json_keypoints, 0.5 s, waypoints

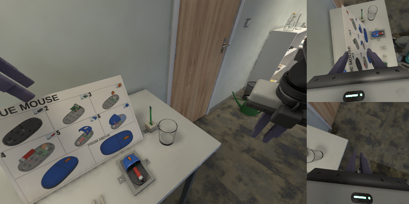R 405 -286 1047, 25 -21 -94, -63 -77 1, 15. L 438 338 1163, 28 -32 -91, -78 -63 -2, 74. Base. Camera 157 3 1331, 81 3 -59, 3 -100 0
{"right": {"points": [375.0, -260.0, 1159.7, 416.6, -272.2, 1046.4, 394.4, -299.4, 1046.6]}, "left": {"points": [403.8, 376.0, 1271.9, 401.1, 308.6, 1162.1, 474.2, 367.6, 1164.3]}, "base": [0.0, 0.0, 0.000]}

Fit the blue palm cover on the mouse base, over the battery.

{"right": {"points": [375.0, -259.9, 1159.7, 416.6, -272.2, 1046.5, 394.4, -299.3, 1046.7]}, "left": {"points": [419.7, 506.0, 1292.0, 416.0, 440.1, 1181.3, 489.1, 499.1, 1183.6]}}
